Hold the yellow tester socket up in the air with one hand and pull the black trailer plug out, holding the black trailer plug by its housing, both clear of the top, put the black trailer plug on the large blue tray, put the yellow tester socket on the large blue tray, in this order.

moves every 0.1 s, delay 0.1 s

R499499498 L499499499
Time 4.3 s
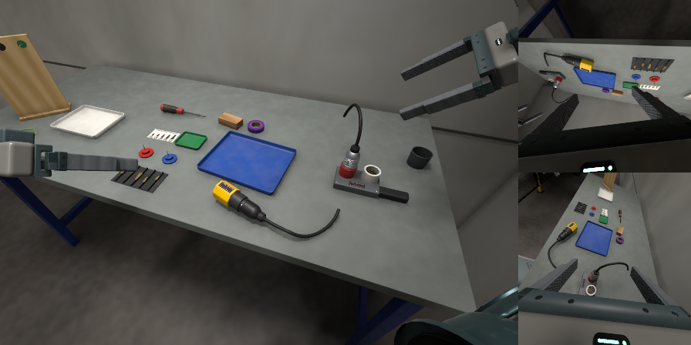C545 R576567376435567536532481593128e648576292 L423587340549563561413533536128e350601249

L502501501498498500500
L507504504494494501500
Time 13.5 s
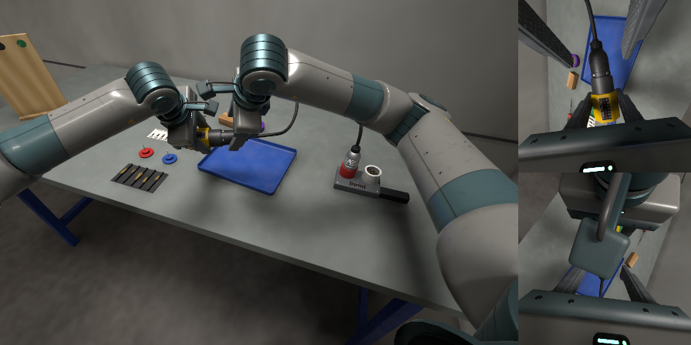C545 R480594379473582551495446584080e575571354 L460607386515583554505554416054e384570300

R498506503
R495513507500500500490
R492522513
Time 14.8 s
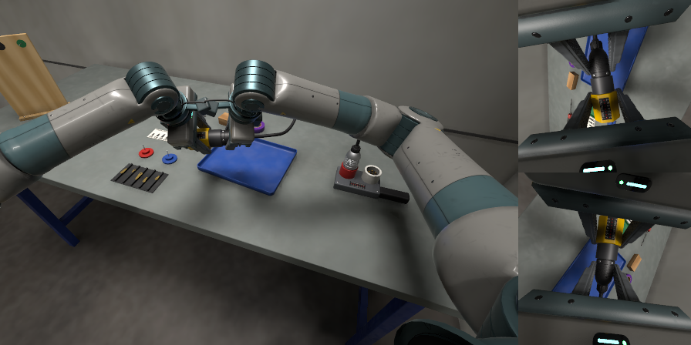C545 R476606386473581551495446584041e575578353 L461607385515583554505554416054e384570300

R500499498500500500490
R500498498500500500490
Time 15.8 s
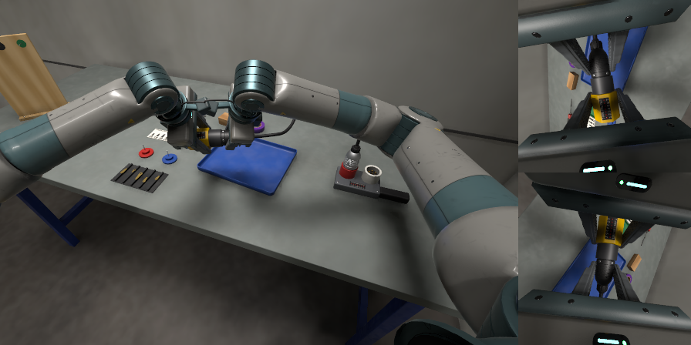C545 R476606386473581551495446584040e574578353 L461607385515583554504554416054e384570300

R512499499500501497500
R515499499500502497500
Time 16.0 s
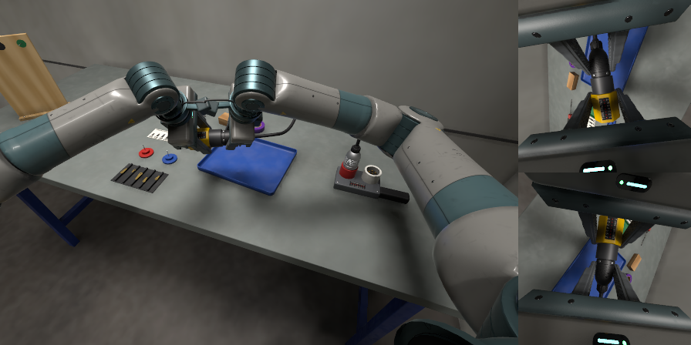C545 R477606386473581551495446584040e575577353 L461607385515583554505554416054e384570300

R517499500500502496500
R518500501500503496500
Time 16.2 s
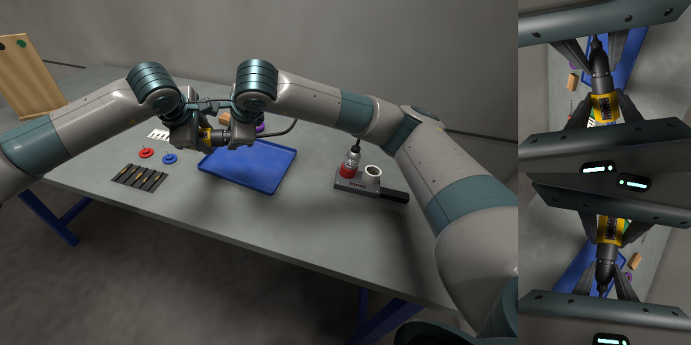C545 R478605386474582552495446584040e575577352 L462607385516583554505554416054e385570300

R517500501
R515500502500503496500
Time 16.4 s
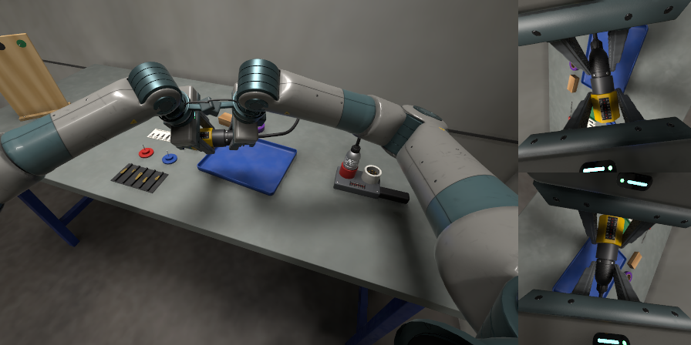C545 R479605385474582552495446584041e576577352 L463607385517582554504554416054e385570300

hold
R511500501
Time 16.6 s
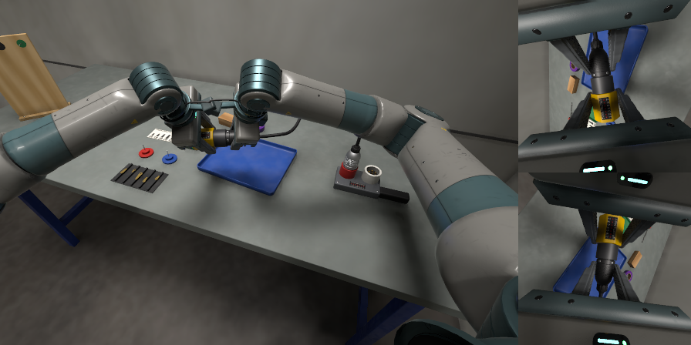C545 R480605385475582552496446584041e577577352 L464607385517582554504554416055e385570300

hold
hold
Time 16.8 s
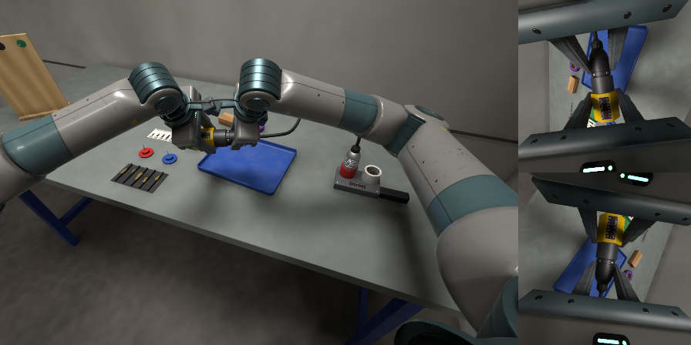C545 R480605385475582552495446584040e577577352 L464607385517582554504554416055e385570300

R508498505500498495500
R506496506500496495500
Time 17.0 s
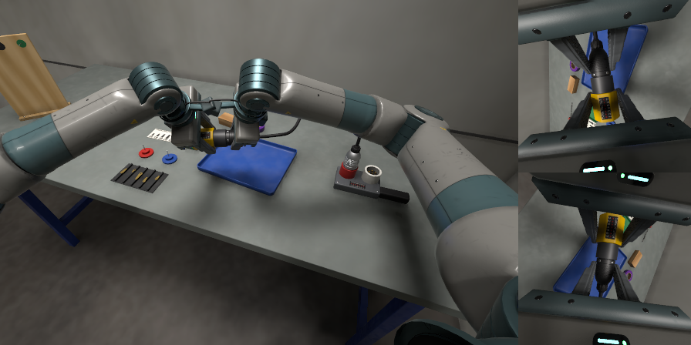C545 R480605385475582552495446584040e577577352 L464607385517582554504554416054e385570300

R507500501500501499500
R508504494500508503500
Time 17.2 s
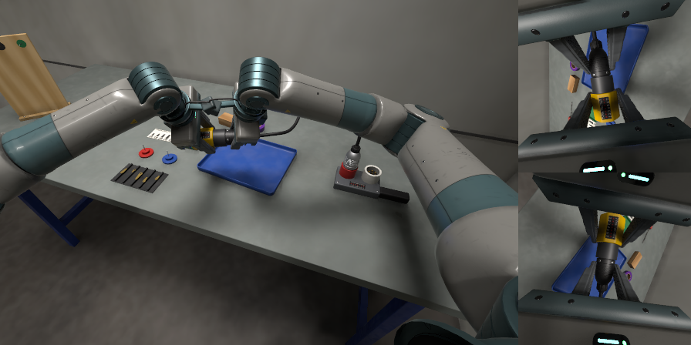C545 R480605386475582551492446584040e577576352 L463607386517582554506554416055e385570300

R509501498501505500500
R509496505501497495500
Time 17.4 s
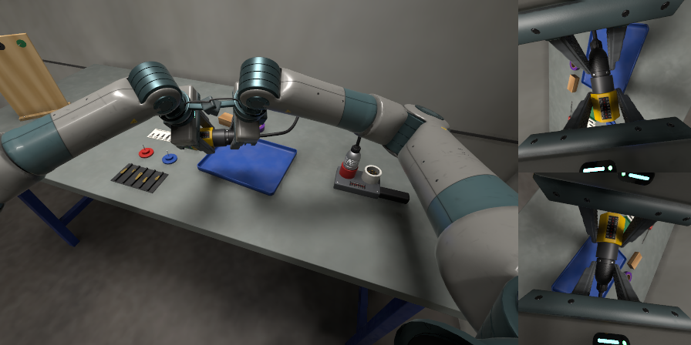C545 R480606386474582551495446584040e577577352 L463607385517583554504554416055e385570300

R508498502500499496500 L489498500500497501500
R509503496500506500500
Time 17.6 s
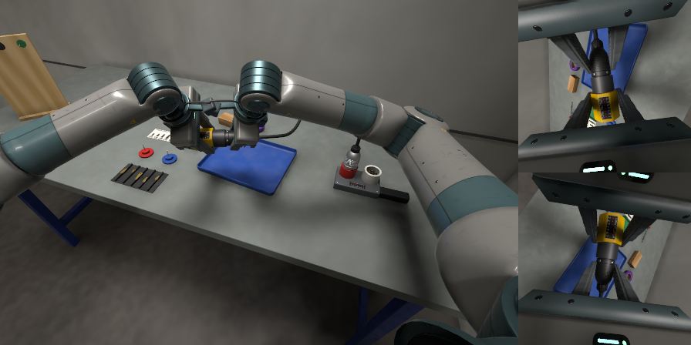C545 R480605386474582552495446584040e577577352 L463607385517582554505554416054e385570300

R509501499500504499500
R509496505500497495500
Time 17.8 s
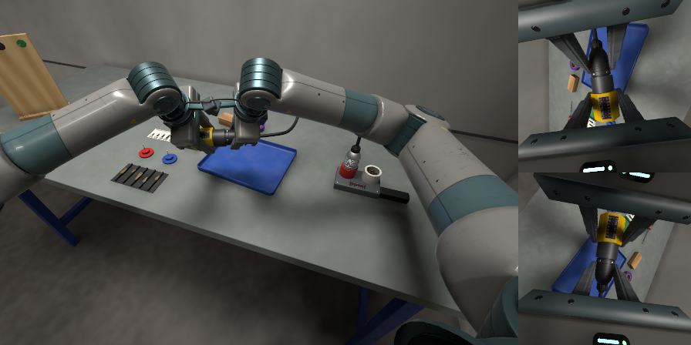C545 R480606385474582551495446584040e577577352 L463607385517583554504554416054e385570300

R509498502500500496500
R510503496500507500500
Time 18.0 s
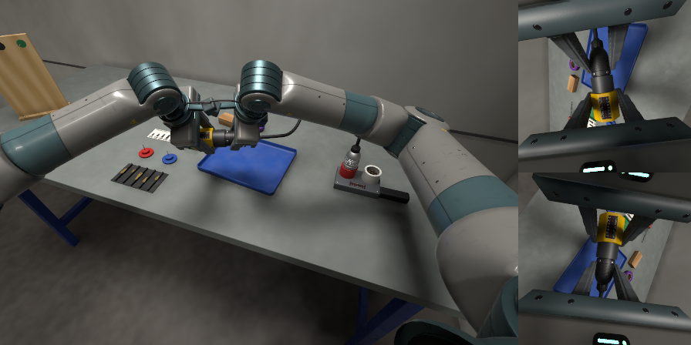C545 R480605386474582551495446584040e577577352 L463607385517582554505554416054e385570300

R509501499501504499500
R508496505501497494500
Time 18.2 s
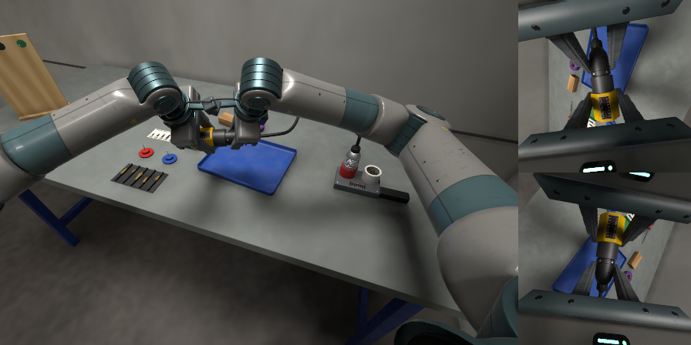C545 R480606385474582551496446584040e577577352 L463607385517583554504554416054e385570300

R509498503500499496500
R509503496500506500500
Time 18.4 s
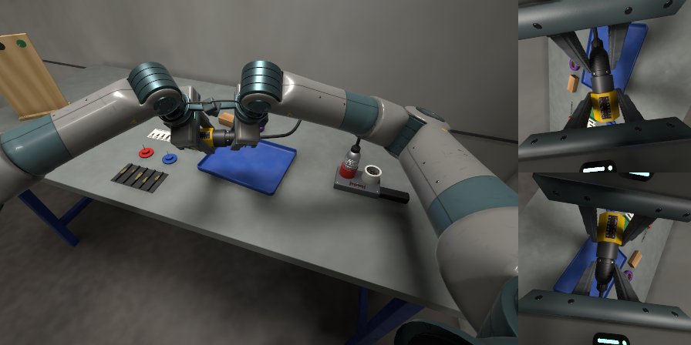C545 R480605386474582551495446584040e577577352 L463607385517582554505554416054e385570300

R510501499500504499500
R509496505500497495500
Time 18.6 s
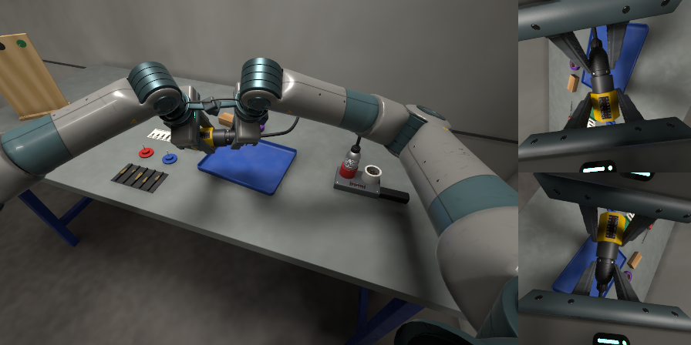C545 R480606386474582551495446584040e578577352 L463607385517583554504554416054e385570300

R509498502500500496500
R509503496500507500500
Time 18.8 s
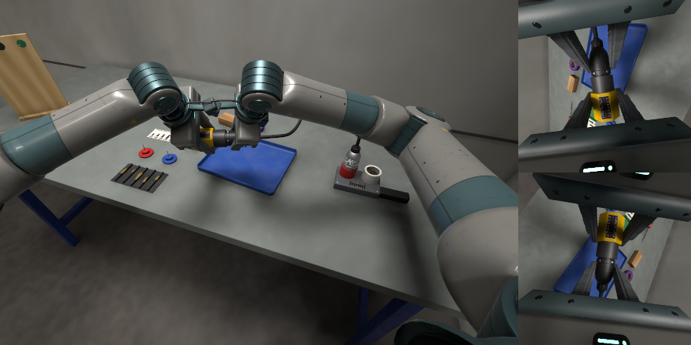C545 R480605386474582551495446584040e578577352 L463607385517582554505554416054e385570300

R509501499500504499500
R509496505501497494500
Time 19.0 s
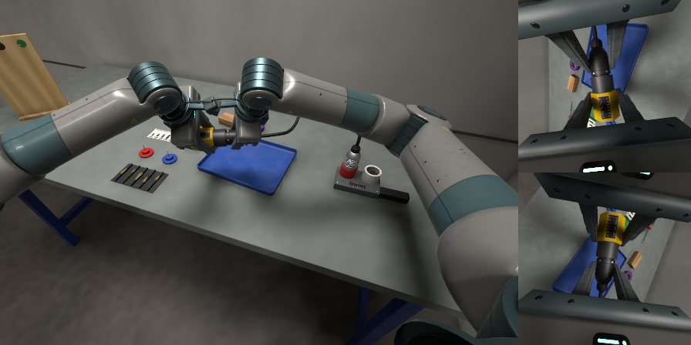C545 R480606385474582551496446584040e578577352 L463607385517583554504554416054e385570300

R509498503500499496500
R510503496500507500500
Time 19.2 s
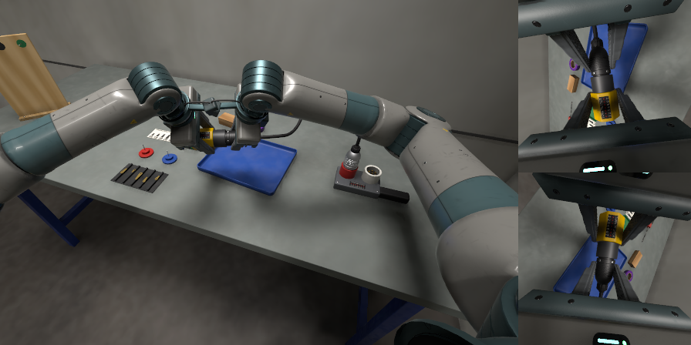C545 R480605386474582551495446584040e578577352 L463607385517582554505554416054e385570300

R509501499500504499500
R509496505501497495500
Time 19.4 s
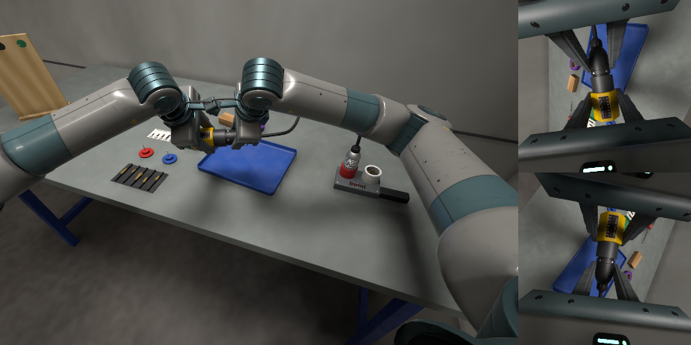C545 R480606386474582551495446584040e578577352 L463607385517583554504554416054e385570300

R509498503500499496500
R510503496500506500500
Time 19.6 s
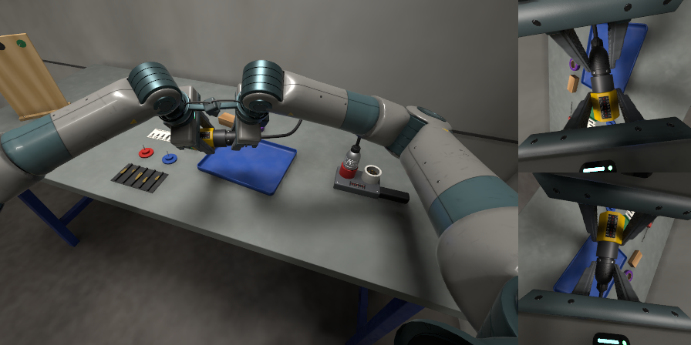C545 R480605386474582551495446584040e578577352 L463607385517582554505554416054e385570300

R510501499500504499500
R509496505500497494500
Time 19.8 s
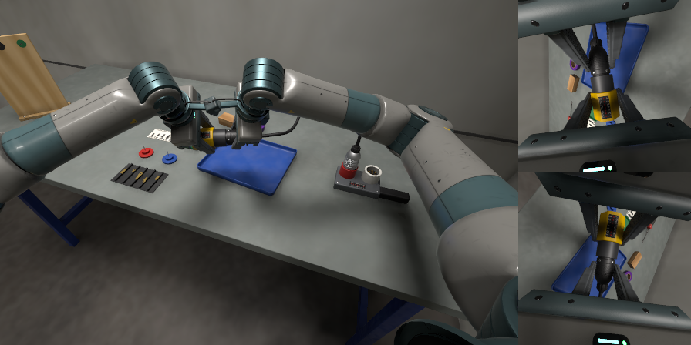C545 R481606386474582551495446584040e578577352 L463607385517583554504554416054e385570300

R509498503500500496500
R509503496500507500500
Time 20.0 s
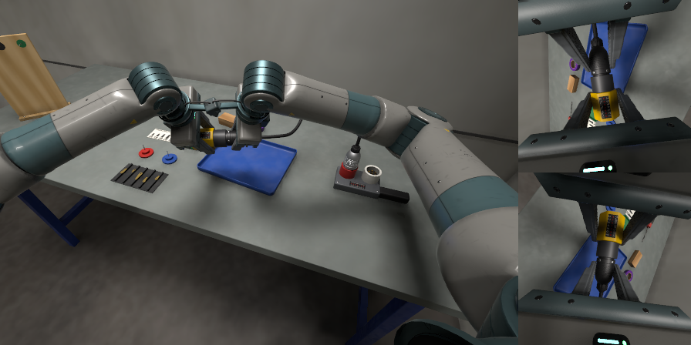C545 R481605386474582551495446584040e578577352 L463607385517582554505554416054e385570300

R509501499501504499500
R509496505501497494500
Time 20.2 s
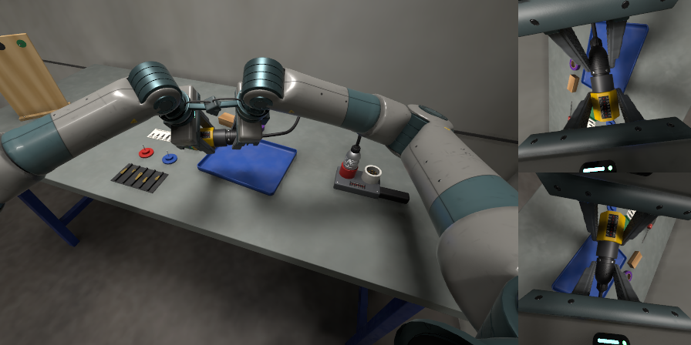C545 R481606386474582551495446584040e578577352 L463607385517583554504554416054e385570300

R509498503500499496500
R510503496500507500500
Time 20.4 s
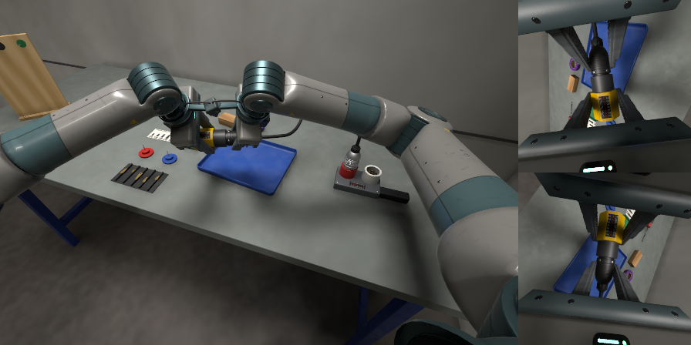C545 R481605386474582551495446584040e578577352 L463607385517582554505554416054e385570300

R510501499500504499500
R509496505500497495500
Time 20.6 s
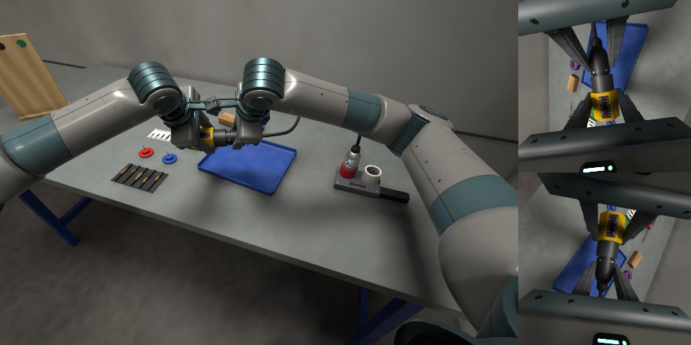C545 R481606386474582551495446584040e579577352 L463607385517583554504554416054e385570300

R509498503500499496500
R510503496500507500500
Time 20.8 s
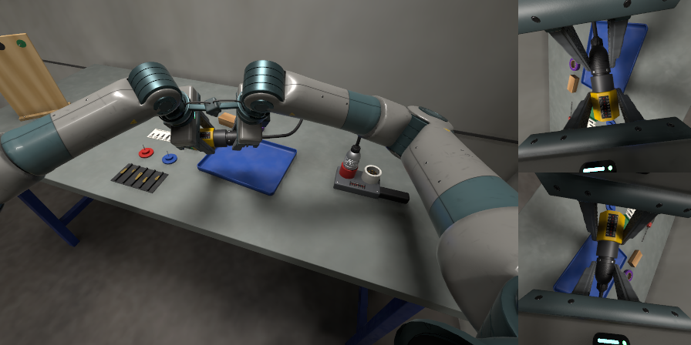C545 R481605386474582551495446584040e579577352 L463607385517582554505554416054e385570300

R510501499501504499500
R509496505501497494500
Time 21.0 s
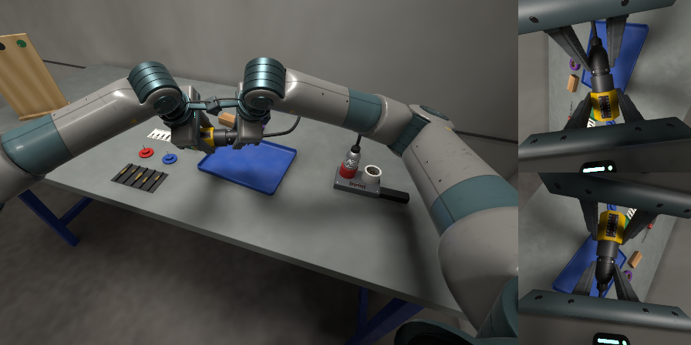C545 R481606386474582551495446584040e579577352 L463607385517583554504554416054e385570300

R509498503500499496500
R510503496500507500500
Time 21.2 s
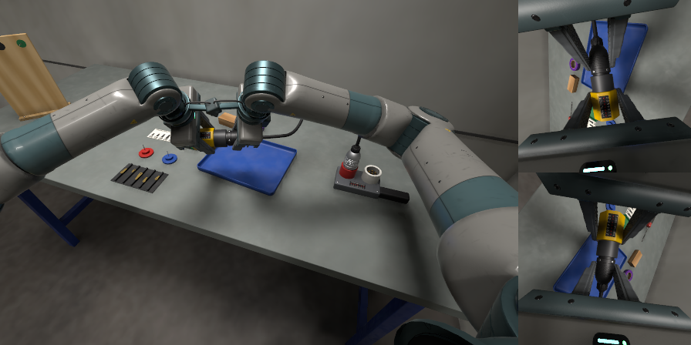C545 R481605386474582551495445584040e579577352 L463607385517582554505554416054e385570300

R510501499500504499500
R509496505500497494500
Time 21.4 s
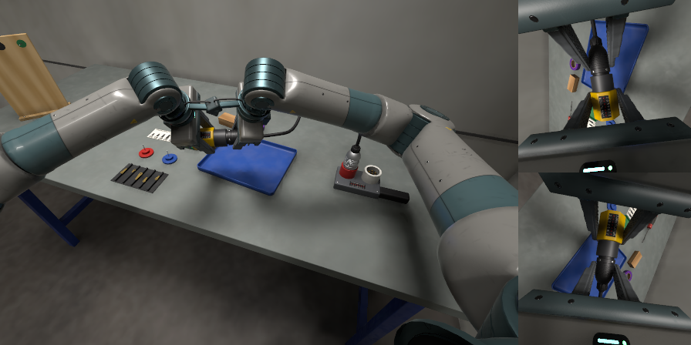C545 R481606386474582551495446584040e579577352 L463607385517583554504554416054e385570300

R509498503500499496500
R510503496500507500500
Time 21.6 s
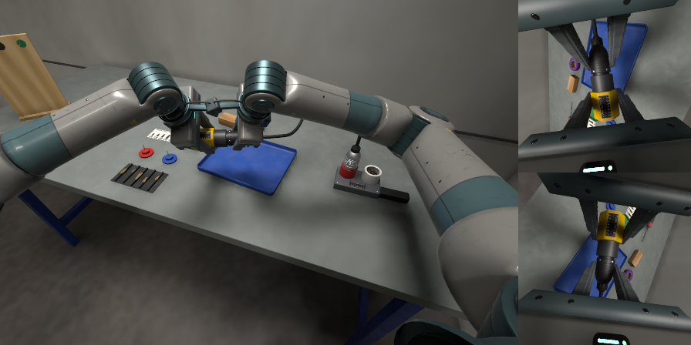C545 R481605386474582551494446584040e579577352 L463607385517582554505554416054e385570300

R510501499500504499500
R509496505500497494500
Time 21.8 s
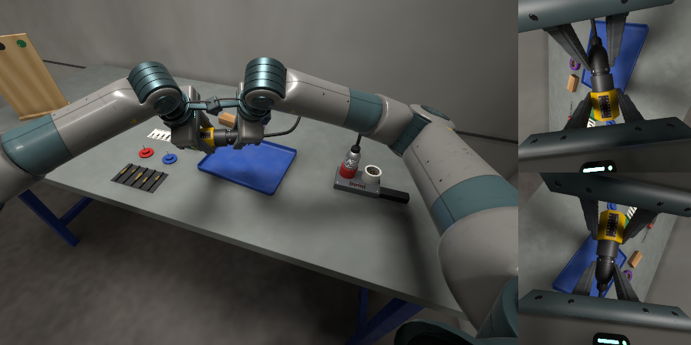C545 R482606386474582551495446584040e579577352 L463607385517583554504554416054e385570300

R509498503500500496500
R510503496500507501500
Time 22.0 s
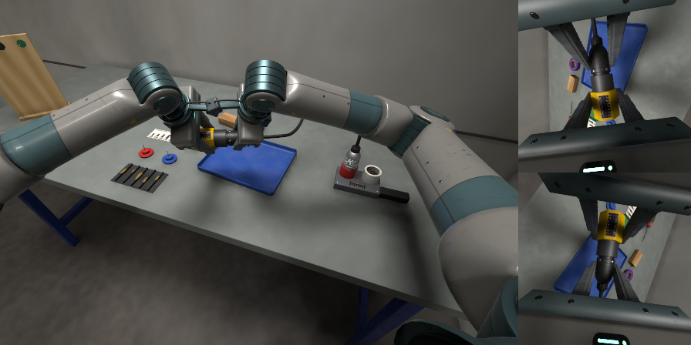C545 R481605386474582551494446584040e579577352 L463607385517582554505554416054e385570300

R510501499501504499500
R509496505501497494500
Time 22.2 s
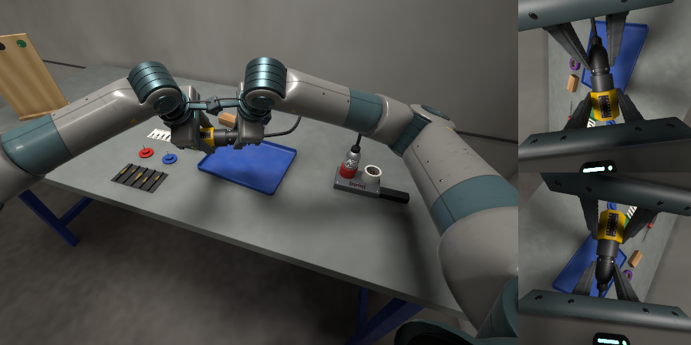C545 R482606386474582551496446584040e579577352 L463607385517583554504554416054e385570300

R509498503500499496500
R510503496500507501500
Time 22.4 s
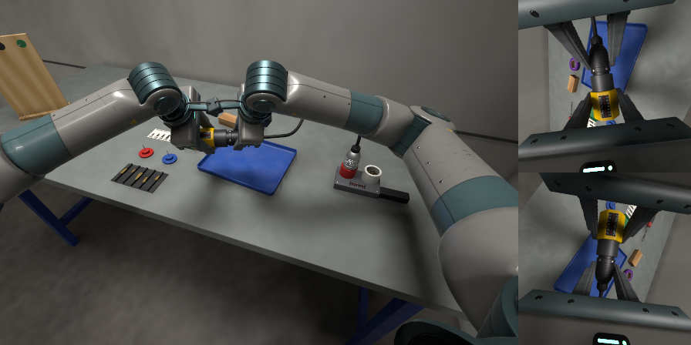C545 R482605386474582551494446584040e579577352 L463607385517582554505554416054e385570300

R512503496500508501500
R514500500500503496500
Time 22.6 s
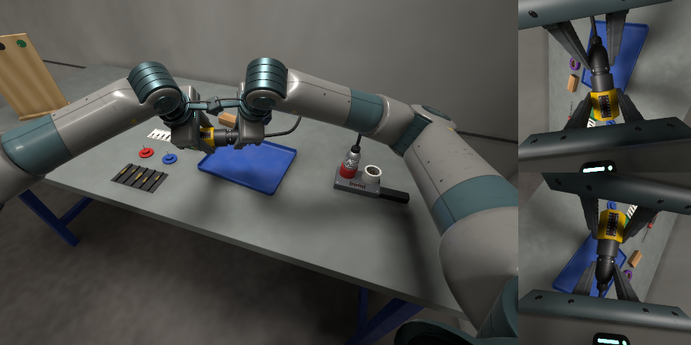C545 R482606386474582551496446584040e580577351 L463607385517583554505554416054e385570300

R513498503500499494500
hold
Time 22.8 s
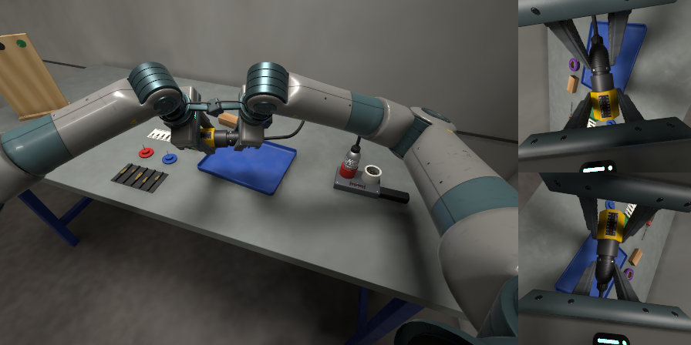C545 R482606385474581552498446584040e580577351 L463607385517583554504554416054e385570300

R507499501
hold
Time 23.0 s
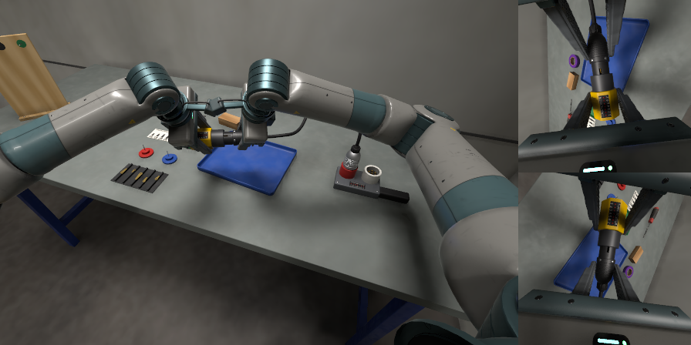C545 R485606386477582552495446584040e581576351 L461607386515583554505554416054e384570300

hold
hold
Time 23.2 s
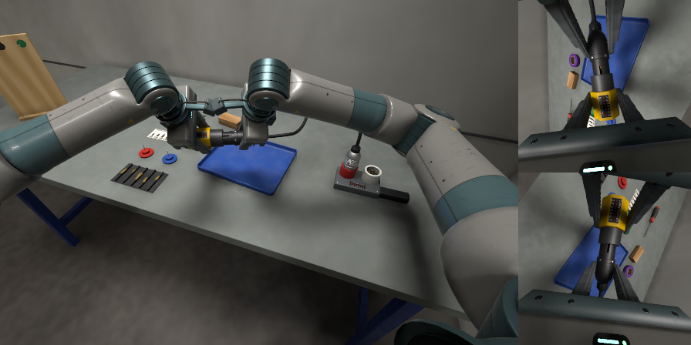C545 R486606386478583552495446584040e581576351 L460607386515583554505554416054e384570300

hold
R499498499
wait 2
R509499501499501500500 L493498498
